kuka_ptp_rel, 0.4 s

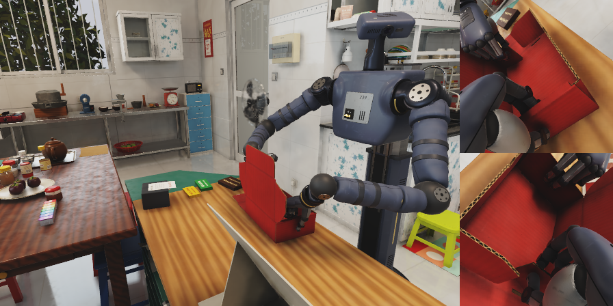R joints 44 39 -63 95 72 -52 -43, 513 -94 776, 17 -1 -98, 14 99 2, 0, tips 22 38 106, 19 52 109, 6 46 61, -10 43 56, -22 42 50. L joints 29 27 -31 89 73 -81 -67, 496 117 785, 7 -7 -100, 8 100 -6, 7, tips 16 -35 124, 23 -57 123, 6 -57 123, -10 -44 55, -22 -42 51. Torso joints 679. Base. Camera 1054 769 1299, -42 -86 -29, -89 45 -3

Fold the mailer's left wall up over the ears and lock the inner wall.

R: PTP_REL {A1 -0.02, A2 -0.04, A3 -0.01, A4 -0.10, A5 0.03, A6 0.03, A7 -0.08}
L: PTP_REL {A1 2.79, A2 0.76, A3 0.07, A4 3.79, A5 0.33, A6 -3.65, A7 4.95}
L: GRIP(15.5)
L: SET_thumb({thumb_x -0.9, thumb_y 7.5, thumb_z 0.4})
L: SET_index({index_x 0.3, index_y -8.4, index_z 0.3})
L: SET_middle({middle_x 0.1, middle_y -8.1, middle_z 0.3})
L: SET_ring({ring_x 0.0, ring_y 1.5, ring_z 1.0})
